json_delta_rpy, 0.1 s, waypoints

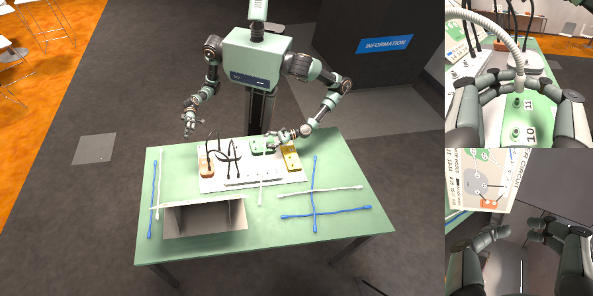R 532 -161 285, 90 44 -1, -17 36 92, 23, tips 0 -20 129, 12 19 131, -12 20 131. L 276 165 112, 51 -83 -23, -84 -54 4, 10, tips 0 15 130, 12 -12 130, -12 -12 130. Base. Camera 1161 375 1188, -54 -30 -78, -44 90 -4

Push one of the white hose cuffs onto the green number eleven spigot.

{"right": {"position": {"x": 0.0, "y": 0.7, "z": 0.1}, "rotation": {"roll": -0.1, "pitch": 0.4, "yaw": 0.2}, "grip": 0.19, "thumb": {"thumb_x": 0.0, "thumb_y": 0.2, "thumb_z": 0.0}, "index": {"index_x": 0.0, "index_y": -0.1, "index_z": 0.1}, "middle": {"middle_x": 0.0, "middle_y": 0.1, "middle_z": -0.1}}, "left": {"position": {"x": 0.6, "y": 0.5, "z": -5.7}, "grip": 0.00, "thumb": {"thumb_x": 0.0, "thumb_y": -9.4, "thumb_z": -5.1}, "index": {"index_x": 0.0, "index_y": 10.0, "index_z": -6.0}, "middle": {"middle_x": 0.0, "middle_y": 10.4, "middle_z": -6.5}}, "base": {"forward": 0.6, "left": 0.0, "turn_left": 0.0}}
